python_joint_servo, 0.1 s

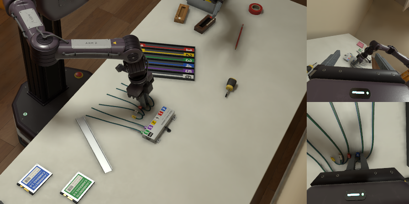R joints 88 26 -93 79 -73 -6 134, 589 -83 816, 20 12 -97, -16 98 9, 14. L joints 65 77 -60 96 -18 49 -77, 578 231 1097, 37 -93 -7, -83 -36 42, 110. Torso joints 624. Camera 1348 -1085 2309, -38 52 -76, 76 64 7
right.servo_j([1.544, 0.452, -1.629, 1.379, -1.276, -0.097, 2.339])
right.gripper.move(0.014)
left.servo_j([1.138, 1.344, -1.042, 1.683, -0.319, 0.857, -1.346])
left.gripper.move(0.110)
torso.move(0.624)

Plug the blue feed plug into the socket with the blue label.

right.servo_j([1.544, 0.451, -1.629, 1.378, -1.277, -0.099, 2.343])
